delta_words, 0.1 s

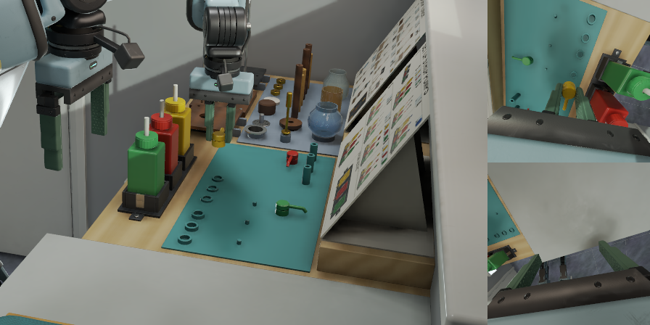R -187 408 894, 0 100 0, -30 0 -95, 110. L -9 570 1319, 0 100 -1, -99 1 15, 25. Base. Camera 717, 3 43 90, 100 -6 0

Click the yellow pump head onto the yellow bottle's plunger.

R down 1 L left 24 up 19 away 42 ccw 24 close 10 B500500500
